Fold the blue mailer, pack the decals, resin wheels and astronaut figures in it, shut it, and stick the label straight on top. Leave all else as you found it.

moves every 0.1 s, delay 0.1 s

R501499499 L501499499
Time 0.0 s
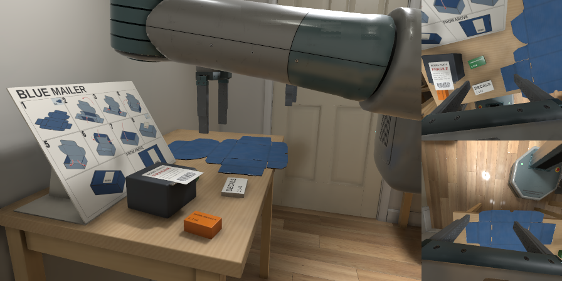C513 R575529521500600500462500408128e652489542 L500536438500600500538500593128e475481358

R501497499 L501497499
R501492499e499493500 L500492499e500494501
R500485499e499485500 L500485499e500487501
R500477498e499477500 L500477498e500479501
R501470498e499472500 L501471498e500474501
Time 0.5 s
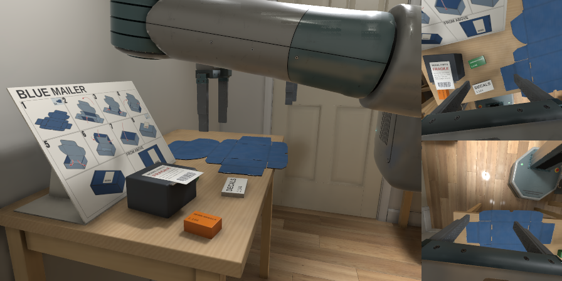C513 R575527522500600500462500407128e652488542 L500534439500600500538500593128e475479358

R501465498e498468500 L501466498e501470501
R501468499e499470500 L501468499e501471501
R500470499e499472500 L501470499e501473502
R500474499e499474500 L501474499e500476502
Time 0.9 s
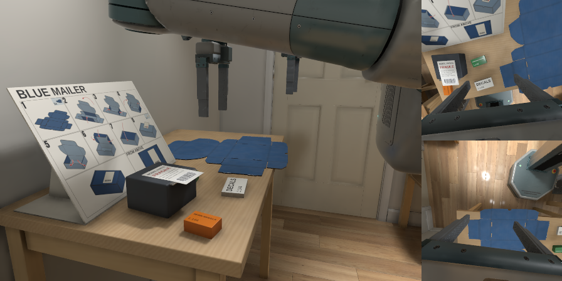C513 R575517521500600500462500407128e652479542 L500525438500600500538500593128e475470358

R500473499e499473500 L500473499e500475501
R501474499e499474500 L500474499e500476501
R501474498e500475500 L500475499e500477501
R501475498e499476500 L501476499e500478501
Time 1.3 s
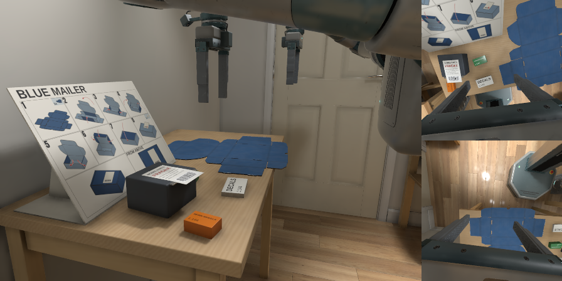C513 R575509521500600500462500408128e652470542 L500516438500600500538500593128e475461358

R501476498e499476500 L501477499e500478501
R500476499e499476500 L501476499e500478501
R500476499e499476500 L501476498e500478501
R500476499e499476500 L501476498e500478501
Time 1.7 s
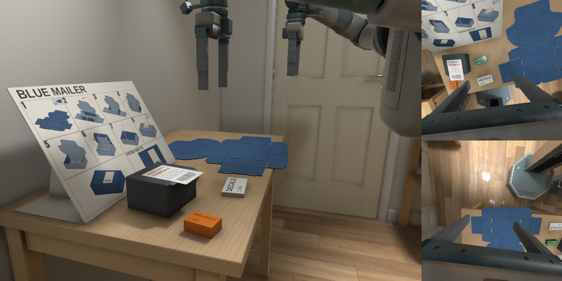C513 R575502521500600500462500407128e652463542 L500509439500600500538500593128e475454358

R501476499e499476500 L501476498e500478501
R501475498e500476500 L500476499e500477501
R501478498e500477500 L500478499e500479501
R501483498e500481500 L500484499e499483501
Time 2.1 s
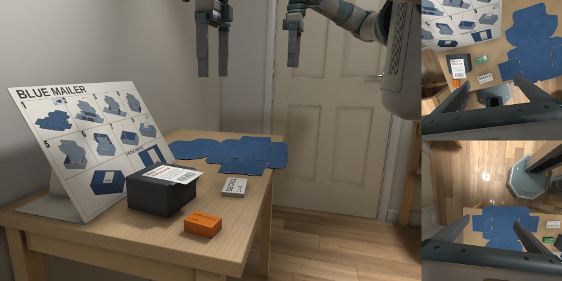C513 R575494521500600500462500407128e652455542 L500501438500600500538500593128e475446358

hold
R501496499
hold
hold
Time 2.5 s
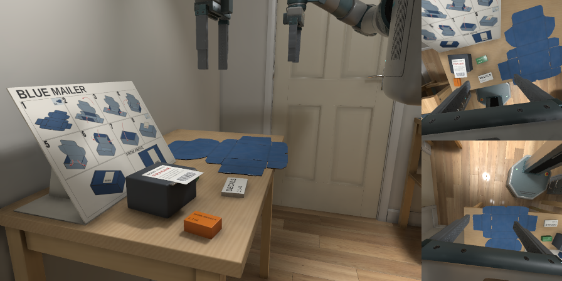C513 R575490521500600500462500408128e652451542 L500497438500600500538500593128e475442358

L501498498
hold
hold
B499497500
B496490501
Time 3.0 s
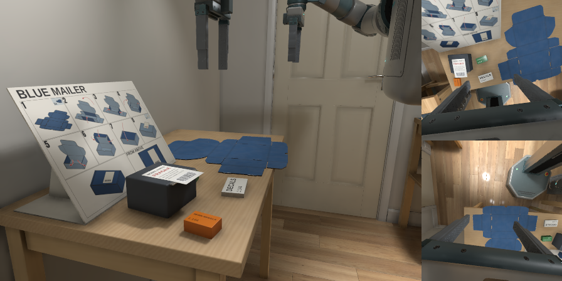C513 R575490521500600500462500408128e652451542 L500497438500600500538500593128e475442358

B493480502
B490471503
B488463504
B485455505
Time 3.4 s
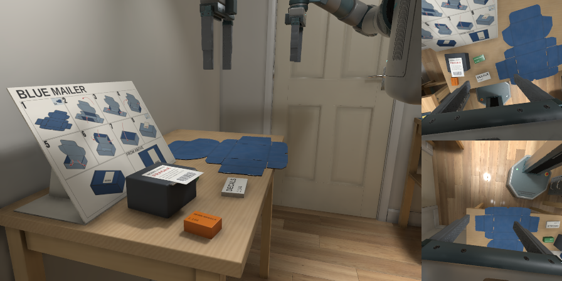C513 R579490526500600500462500407128e657451547 L504497443500600500538500593128e480442363

B483449506
B481443506
B480439507
B478436507
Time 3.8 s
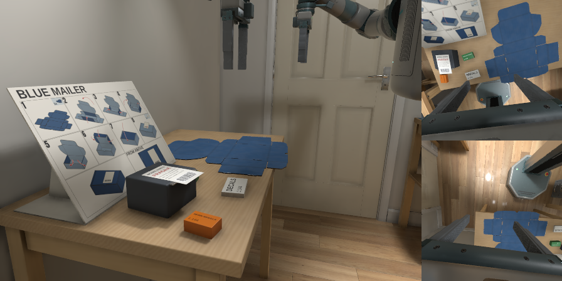C513 R591490543500600500464500407128e668451564 L517497458500600500536500593128e494442377

B478434507
B478433507
B478433507
B478435507
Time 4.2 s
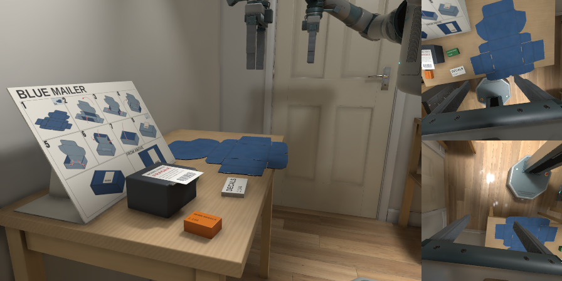C513 R606490564500600500466500406128e683451587 L535497478500600500534500594128e513442397

B479438507
B481443506
B482448505
B484455505
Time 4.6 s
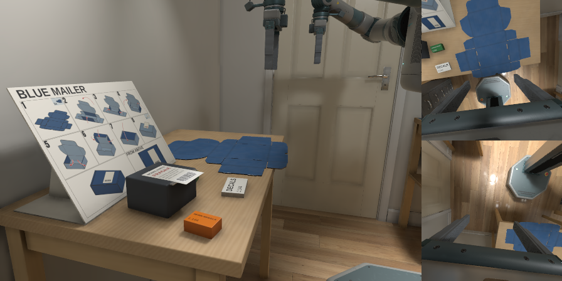C513 R621490585500600500468500405128e696450609 L551497497500600500532500595128e531442415

B487462505
B490470503
B493478502
B496487501
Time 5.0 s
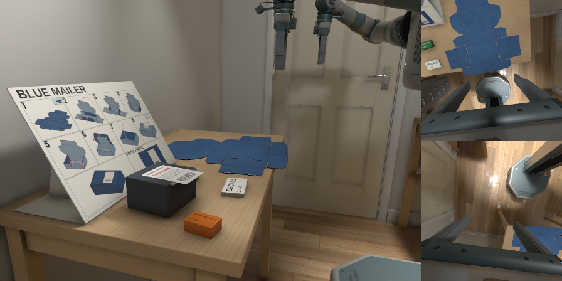C513 R630490598500600500469500405128e705450624 L561497510500600500531500595128e542442427

hold
hold
hold
hold
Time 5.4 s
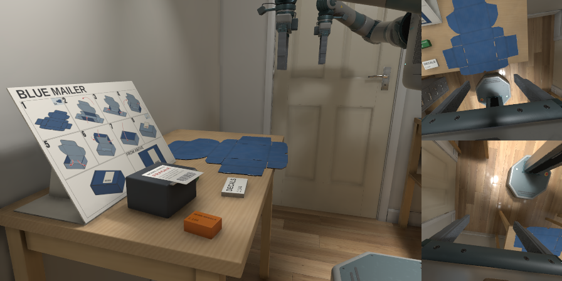C513 R631490601500600500469500405128e707450627 L562497512500600500531500595128e544442430

hold
R480514490495511499460 L489512490500500502460
R458528478491522497460 L475525478501499503460
R438540468487532495460 L462537467502499504460
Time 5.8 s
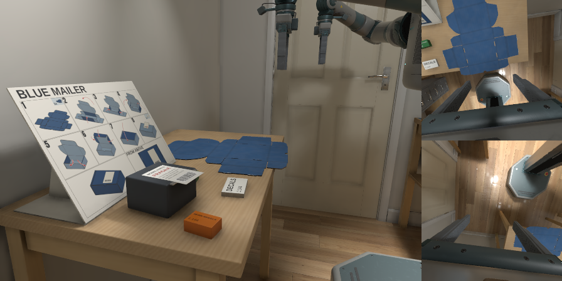C513 R630491600500600499467499406110e706450626 L562498512500600500531500595107e543442430

R431544464486535495460e442457498 L458541463502499504460
R429545464485536496460e437466496 L459541464502499505460
R430545465485536496460e433474494 L461540466501499506460
R430545466485537497464e432486493 L461539467501499506461
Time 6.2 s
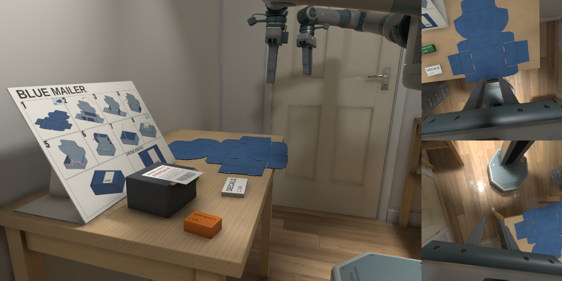C513 R609504590503599483436489424036e689436626 L549510501495600502530500595039e540450416

R429545466485537497500e431495492 L460539466501499506500
R428545466485537497500e432504491 L460540465502499505500
R427545465485536497500e435514491 L460540464502499505500
R428544466485536497500e440530493 L461540465502499505500
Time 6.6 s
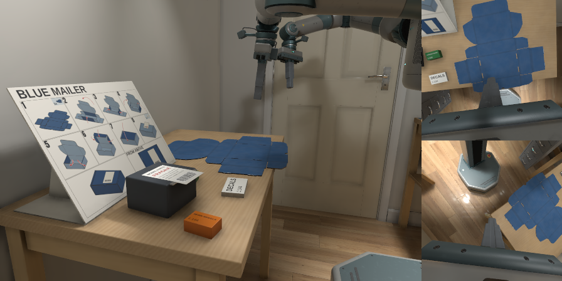C513 R587519580498594467411484458000e667432624 L536523491489599503529500596000e540458404

R428543467485536497500e447547495 L461539466501499505500
R428543468485536497500e451553494 L461539467501499506500
R428544468484536496500 L460538467501499506500
R427544468484536496500 L460539466502499506500
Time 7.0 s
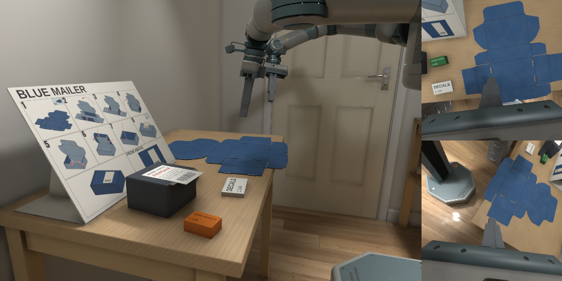C513 R563534570487588455401485498000e649443622 L523537480484599504528500596000e541466393

R426544468485537496500 L459539465502499505500
R425544468485537497500 L460540465502499505500
R428542470486536497500 L461539466501499505500
R446531478489527498500 L472528474501499505500
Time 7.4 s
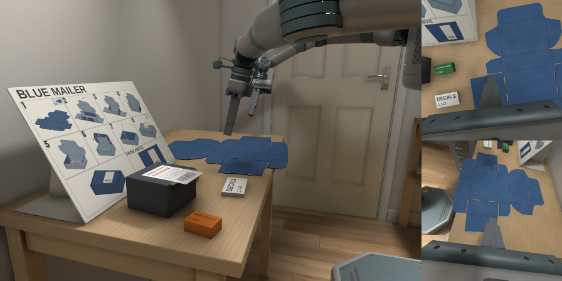C513 R539548560472581448408494539000e632456616 L509550470479598506527500596000e543473383

R469517487 L485515485
L495504494
hold
R501499499500501501500
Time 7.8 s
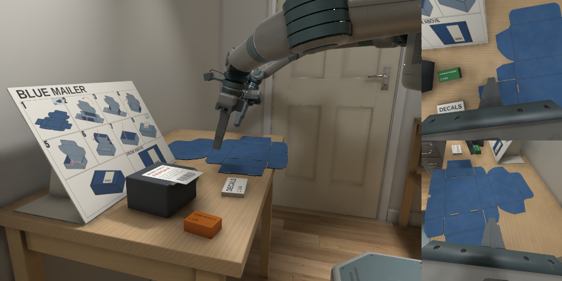C513 R526556555462577448419501559000e623463611 L502557463475597507526500597000e545476379

hold
hold
hold
hold
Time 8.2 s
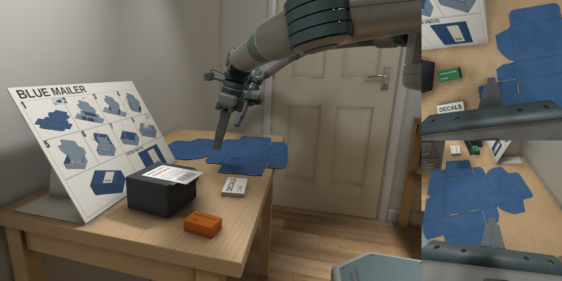C513 R526557554461576448420500560000e623463611 L502557463474596507526500597000e545476379

hold
R501497499 L502498500
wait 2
L501498499
hold
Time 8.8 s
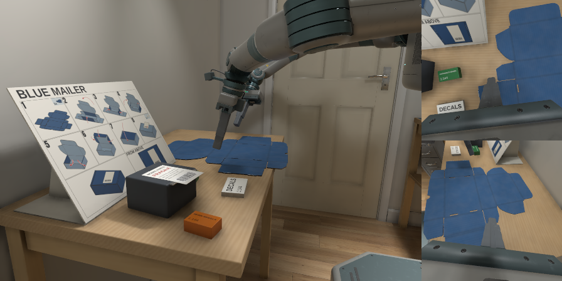C513 R526556554461576448420500560000e624463611 L502557463474596507526500597000e545476379

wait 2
R500512498e493510495 L500512499
R499525498e491520493 L499526499
R499535498e491527492 L499535498
R499535499e491529492 L498535499
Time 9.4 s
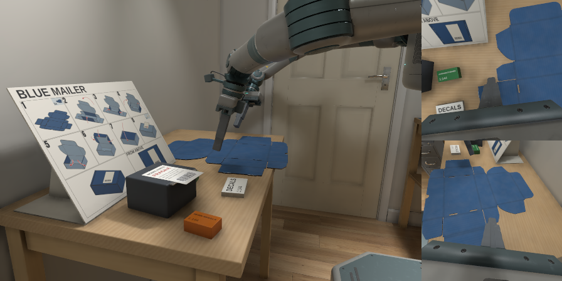C513 R526559554462577448420500560000e623464610 L502560463475596507526500597000e545478379

R500529499 L500528499
R501521499 L501521499
R502512499 L501512499
L501506499
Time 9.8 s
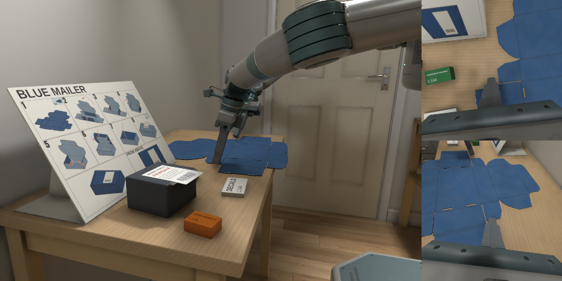C513 R525570554462576448420500560000e621472609 L501570463475597507526500597000e545483380

hold
hold
R510501499500501499500 L505501499
R519500499500502499500 L509499499500501499500
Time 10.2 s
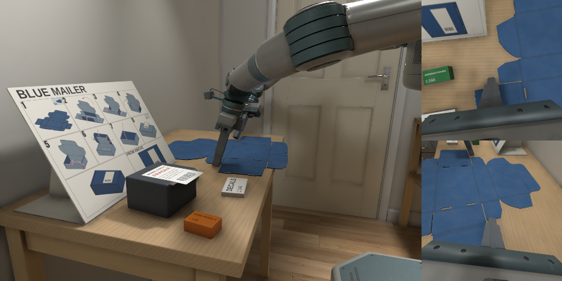C513 R525570554461576448420500560000e621473608 L501571463474596507526500597000e545484381

R530500499500504499500 L515499503500503499500
R536498500500505499500 L519497506500506499500
R526489502 L516488506
R509480503498502501500 L511479505
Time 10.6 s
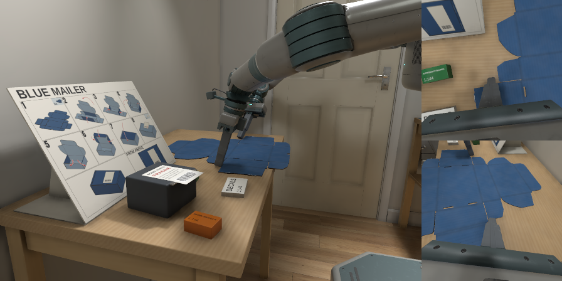C513 R531570554459576450422500563000e625469612 L504571464475597507528500596000e546484380

R488478505492499506500e514517507 L516476507500501501500
R478485508486497511500e519548506 L526479511
R471493512479496515500e520572500 L541485517500501502500
R467495516475495519500e513584489 L552490523501500502500
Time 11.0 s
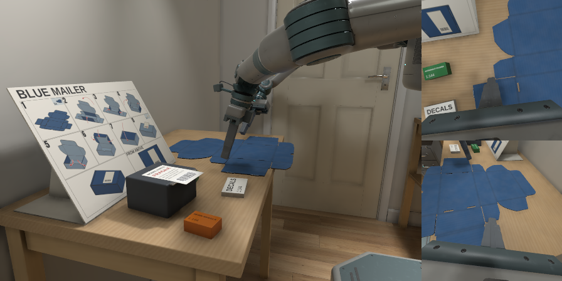C513 R531565555456571445423500563000e630471614 L510565466475596508531500595000e545481379

R471496516477496519500e505574483 L562494526501500503500
R482497511484498514500e501550485 L566497527501500503500
R492497505e499526491 L568497527501500503500
L568497527501500503500
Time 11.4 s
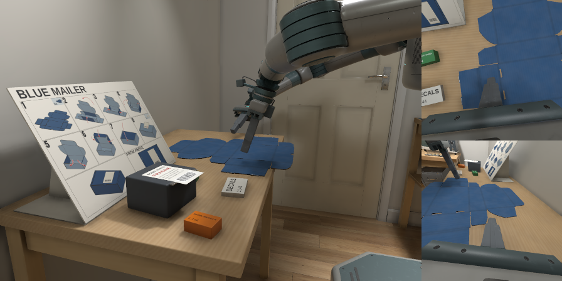C513 R522564560448547428419501559000e633494611 L528563474471595509531500595000e544482384

L568498528
L566499530501500502500
R500499499 L562505535501500502500
L556512542
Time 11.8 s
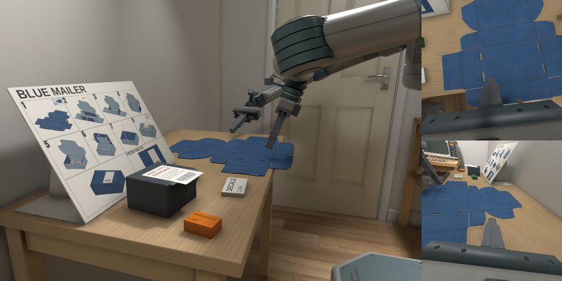C513 R521564560447543427419500559000e634496611 L549562483468594510531500595000e543487397

L543514539
L526510526
hold
hold
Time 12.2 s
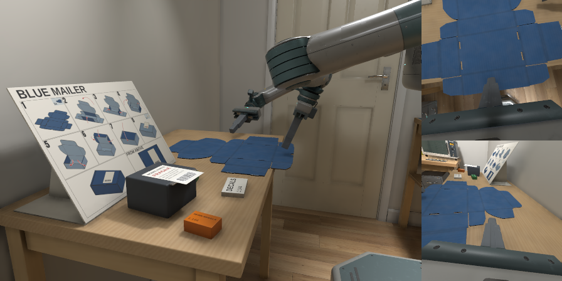C513 R521564561447543427420500559000e633496611 L565566495467594510531501595000e545495415

hold
hold
hold
hold
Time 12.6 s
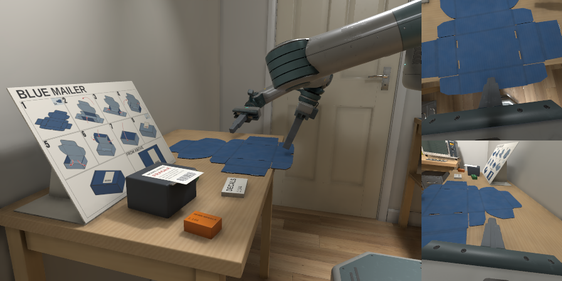C513 R521564560447544427419500559000e633496611 L565566496467594510531500595000e545495416

hold
L500500498
hold
hold
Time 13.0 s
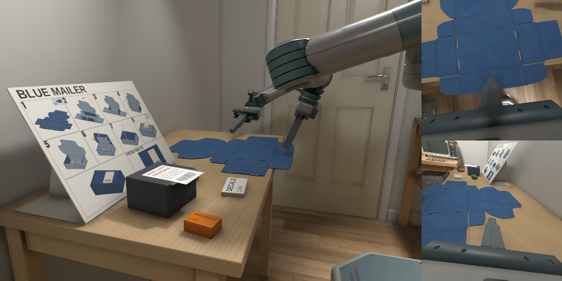C513 R521564560447543427420500559000e633496611 L565566496467594510531500595000e545495416

hold
R500500497 L501501499500500500540
R499501496 L502502498500500500540
R498502494 L502504498500499500540
R498502494 L501505498500499500540
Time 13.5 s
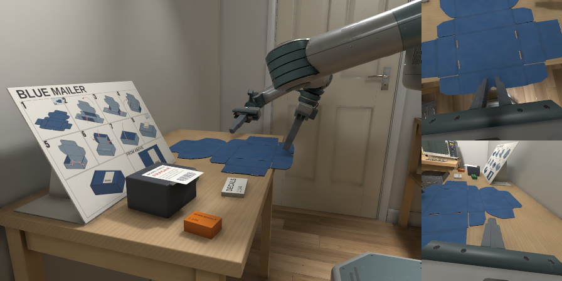C513 R521564560447543427419500559000e633496611 L565567496467594510531500595037e545495416

R498503494 L501505499500500500540
R498503494 L500506499500500500540
R497503494500499500500 L500508499500500500532
R497502494 L500511499
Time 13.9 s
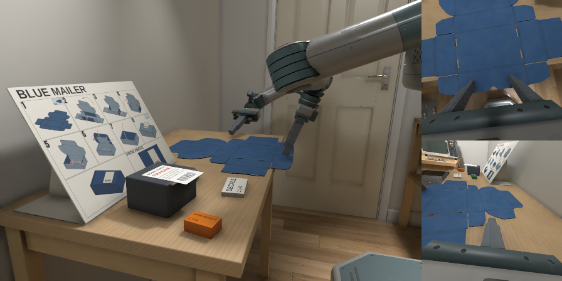C513 R520565558447543427419500559000e632497609 L566569496467594510531500595115e545497416

R497503494 L500512499
R498503495 L500512499
R499502496 L500509499
L500506499
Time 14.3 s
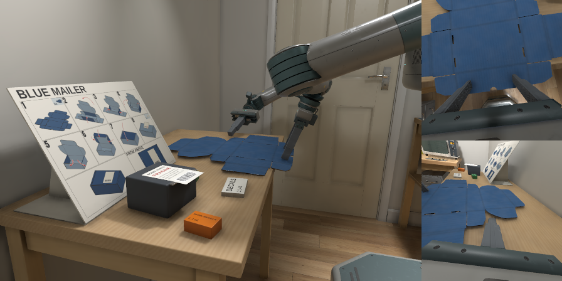C513 R519567557447543427419500559000e630498608 L565572496467594510531500595118e546499415

hold
hold
hold
hold
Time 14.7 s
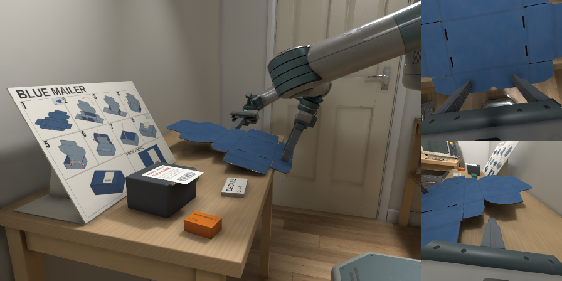C513 R519567557447543427419500559000e630499608 L565574496467594510530500595118e546499415

R492499486
R483499473
R475499462
R472500460
R472499459
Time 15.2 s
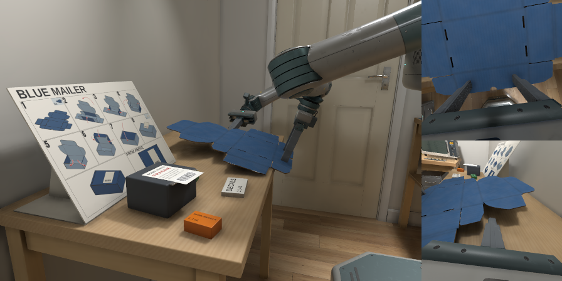C513 R514567550448543427419500558000e626499604 L565574496467594510530500595118e546499415

R474499461 L500498499
R481499472 L500489499
R490499484 L496478499
L481466501500500501500
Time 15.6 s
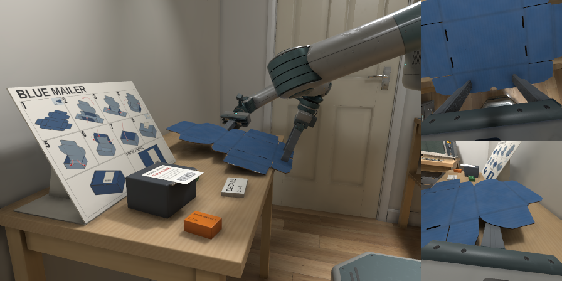C513 R506568538448543427419501558000e618501597 L565573496468594510530500595119e546499415

R500498498 L463461504
L445466506
L435478507
L433494506
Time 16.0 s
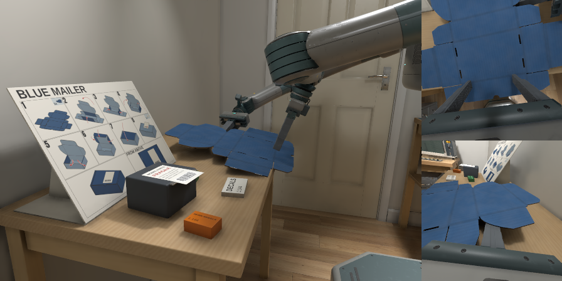C513 R505568537447543427419500559000e617501596 L556562497467594510531500595118e543490413

L439507506
L456519504
L475527502
L491532500
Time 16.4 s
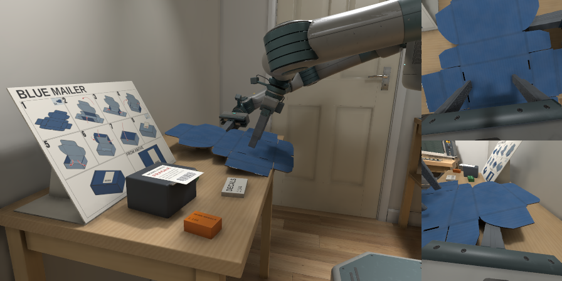C513 R504568537447543427419500559000e617501596 L536563499468594510530500595118e542486410

L499531499
L501524498
hold
L504512499
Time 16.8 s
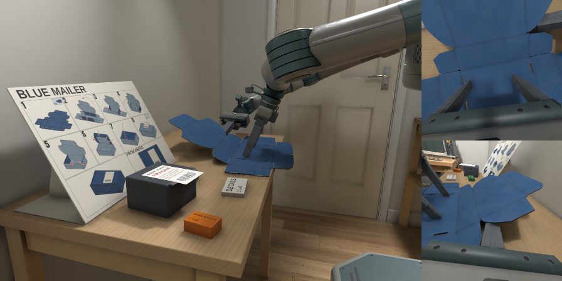C513 R505568537447544427419500559000e617501596 L532570499466594511530500595118e543491410

hold
hold
hold
R493487492500492500500
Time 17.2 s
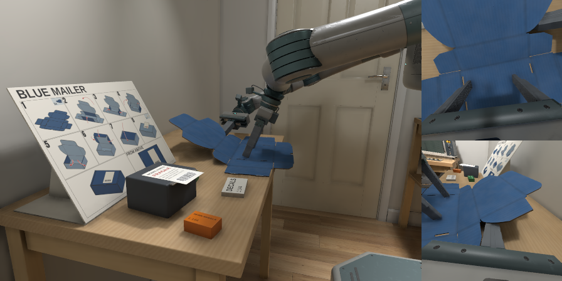C513 R505568537447543427419500559000e617502596 L532570499466593511530500596118e543491410

R490475486501484500500
R497460483500480500500e466476477 L504512499
R510453484500480500500
R525451486500483500500
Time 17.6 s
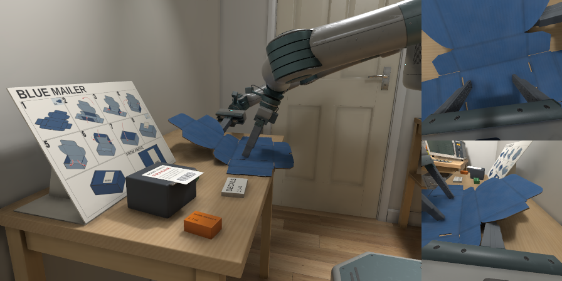C513 R503563535457544421412500548000e610499591 L532570499465593510528500596118e543491410

R535454488500486500500
R542460487500490500500
R548472486
R551482486499497499500
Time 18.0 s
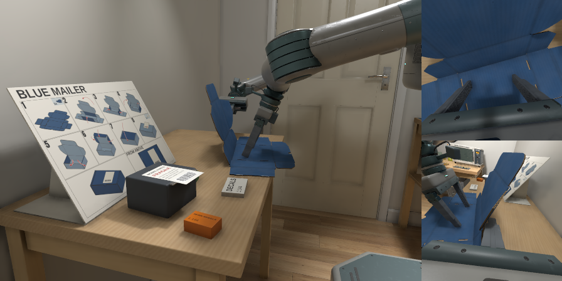C513 R512549531470544415406499533000e612489597 L532570499465593510529500596118e543491410

R551488487499498499500e532488530
R542494489e526492522
R530498492e518495514
R517500495
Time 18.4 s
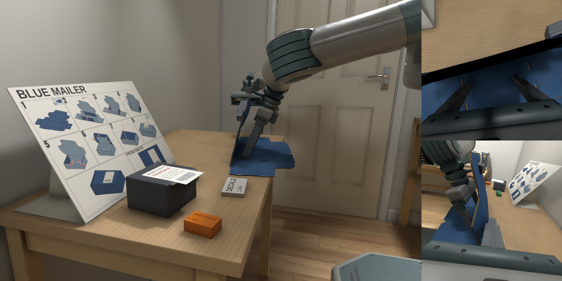C513 R528544526472544415405499531000e622484607 L532570499465593511530500596118e543491410

R505500498
R485502503
R464504510
R448509519500503500500
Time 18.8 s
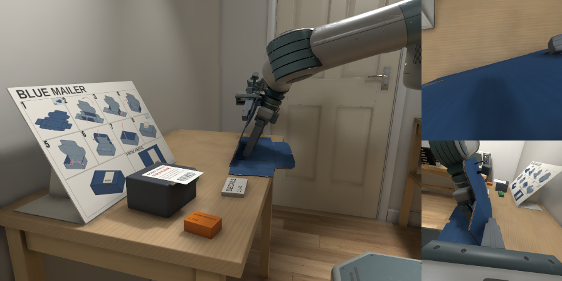C513 R531544526472544414405500530000e624484609 L532570499465593511530500595118e543491410

R446512528500507500500
R461509539500512500500
R480501549500516500500e512498510 L503512499499500498500
R501493555500519500500 L503513498498500495500
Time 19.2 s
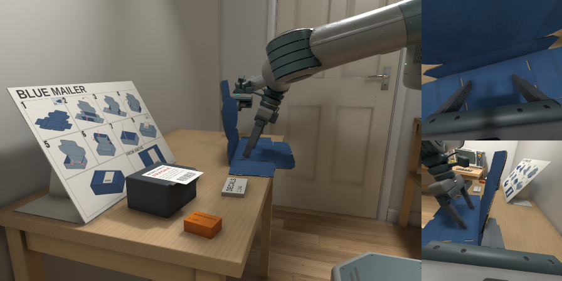C513 R515547534468543416406500535000e616488601 L532570500466593511530500595118e543491410

R518487554501519500500 L504513499498500493500
R540491534502515499500 L504513498497500490500
R559499511503510498500 L504513498496500489500
R572506492504506497500 L505513498496500489500
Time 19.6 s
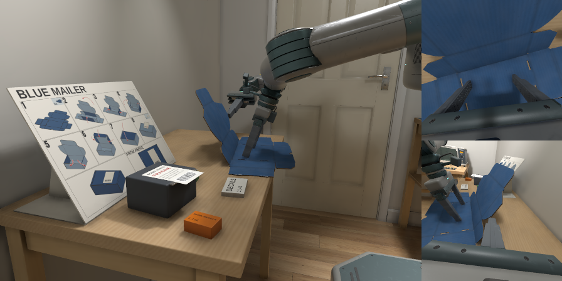C513 R518544550452544424415500553000e629484612 L532571500471595509530500595118e543490410

R578510484504504497500e553479528 L505513498496500489500
R579509482504503497500e549478523 L505513498496500489500
R580510481504503496500 L506513498497500489500
R579511481504503496500
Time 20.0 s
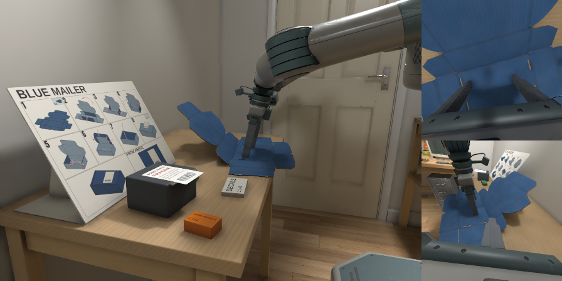C513 R542547547449549430419500559000e648477622 L532571500483598505530500595118e543489412

R577513478505504496500
R570520469505506496500 L506512498499500498500
R560527460504509495500
R547535452504512495500e455491487
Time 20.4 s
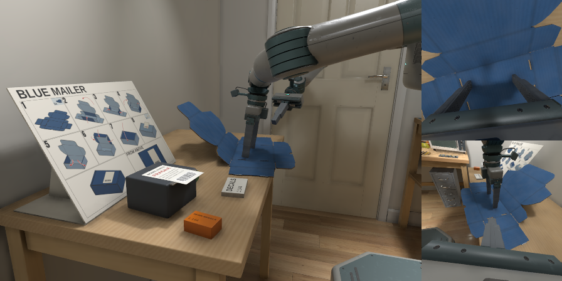C513 R567552540447555435423499563000e659468626 L532571500488599504530500595118e543489413

R537541448504515495500e447520481
R531546447505516495500e450547478
R526548448505515494500e452564471
R510545454505512496500e460568469
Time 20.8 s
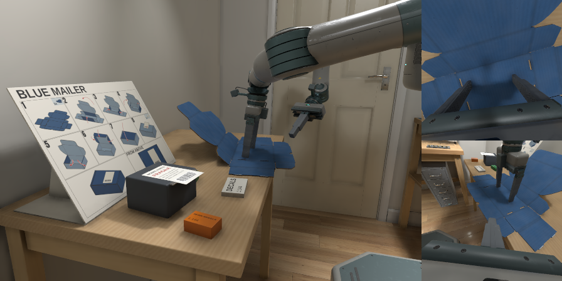C513 R580564524441559446433501574000e645471622 L532571500489599504530500595118e543489414

R493541461503508497500e470562470
R477536470e478551472
R471529477e481535477
R478509485500499501500
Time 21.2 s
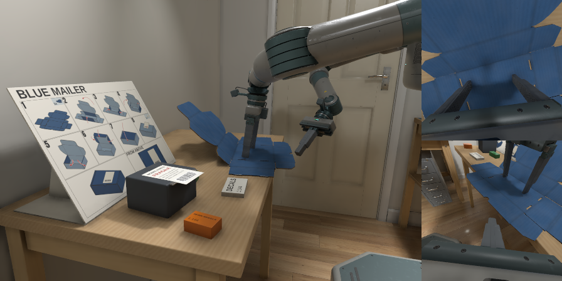C513 R580578510438564455442500581000e633491612 L532571500489599504530500595118e543489414

R489486493499498502500
R497468499498496502500
R499461503498494503500
R494460505497493504500
